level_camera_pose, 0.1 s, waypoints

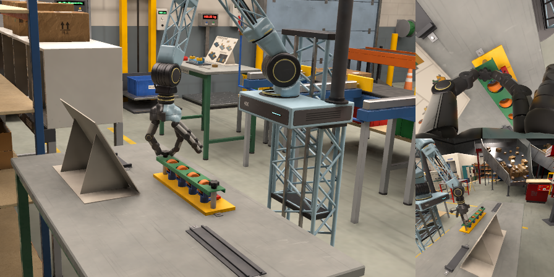R -140 538 1825, 0 100 0, 100 0 -5, 26, tips 0 -25 176, 30 125 157, 0 24 179, -30 125 157. Base. Camera 645, 1 26 97, 100 -3 0
R465635706500600500600500495026t500500500i500500500m500500500r500500500 B500500500

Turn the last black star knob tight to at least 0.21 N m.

R465635706500600499599500490013t500508497i500496503m500486495r500497503
